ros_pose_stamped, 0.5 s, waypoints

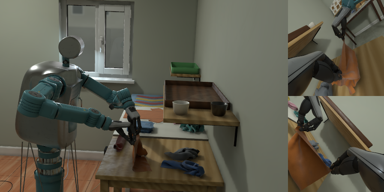R 505 -350 157, 50 0 -86, 83 30 48, 0, tips 14 44 125, 23 47 125, 5 48 126. L 510 -147 138, 18 -12 -98, -54 82 -20, 0, tips 14 -38 125, 21 -48 125, 5 -50 125. Base. Camera 613 -1930 710, -4 98 -21, 100 4 4
right_pose: {position: {x: 0.5048, y: -0.3501, z: 0.1565}, orientation: {x: 0.572, y: 0.778, z: 0.153, w: 0.210}}
right_gripper: {position: 0.0000}
right_thumb: {thumb_x: 0.0138, thumb_y: 0.0444, thumb_z: 0.1251}
right_index: {index_x: 0.0235, index_y: 0.0471, index_z: 0.1247}
right_middle: {middle_x: 0.0048, middle_y: 0.0480, middle_z: 0.1262}
left_pose: {position: {x: 0.5101, y: -0.1467, z: 0.1383}, orientation: {x: -0.290, y: 0.951, z: -0.083, w: 0.067}}
left_gripper: {position: 0.0000}
left_thumb: {thumb_x: 0.0136, thumb_y: -0.0384, thumb_z: 0.1252}
left_index: {index_x: 0.0214, index_y: -0.0482, index_z: 0.1250}
left_middle: {middle_x: 0.0046, middle_y: -0.0500, middle_z: 0.1255}
base: {forward: 0.0000, left: 0.0000, turn_left: 0.000}

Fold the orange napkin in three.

right_pose: {position: {x: 0.4743, y: -0.3504, z: 0.1244}, orientation: {x: 0.555, y: 0.789, z: 0.149, w: 0.217}}
right_thumb: {thumb_x: 0.0171, thumb_y: 0.0655, thumb_z: 0.1169}
right_index: {index_x: 0.0189, index_y: 0.0342, index_z: 0.1187}
right_middle: {middle_x: 0.0052, middle_y: 0.0398, middle_z: 0.1219}
left_pose: {position: {x: 0.4796, y: -0.1457, z: 0.1063}, orientation: {x: -0.292, y: 0.952, z: -0.076, w: 0.048}}
left_thumb: {thumb_x: 0.0179, thumb_y: -0.0636, thumb_z: 0.1143}
left_index: {index_x: 0.0193, index_y: -0.0344, index_z: 0.1187}
left_middle: {middle_x: 0.0049, middle_y: -0.0416, middle_z: 0.1211}
